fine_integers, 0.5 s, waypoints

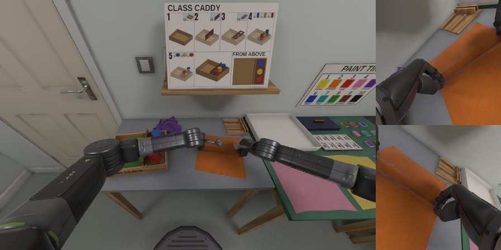R 484 -283 18, 2 6 -100, 99 -13 1, 0, tips 16 42 122, 23 55 124, 6 55 123, -10 43 56, -22 41 51. L 523 -73 20, -2 -5 -100, -97 24 1, 0, tips 15 -39 125, 25 -50 125, 7 -52 125, -10 -43 56, -22 -42 51. Base. Head 0 42. Camera 95 -3 611, 72 0 -70, 0 -100 0
48361,-28300,1776,-23388,-20490,-775,0,1592,4156,12188,2279,5498,12420,597,5476,12298,-1002,4264,5572,-2175,4144,5105,52256,-7327,2017,19077,-24372,451,0,1514,-3906,12497,2455,-5044,12548,658,-5162,12521,-992,-4323,5574,-2186,-4177,5078,0,0,0,-10,7323

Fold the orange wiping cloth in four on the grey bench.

48294,-28259,4277,-23392,-20498,-769,123,1650,4659,12007,2227,5200,12318,601,5227,12244,-1042,4272,5547,-2127,4123,5135,52290,-7297,4363,19088,-24365,421,0,1654,-5434,11980,2207,-4314,12251,586,-4528,12197,-1004,-4349,5562,-2116,-4092,5149,60,5,-1,-3,7323
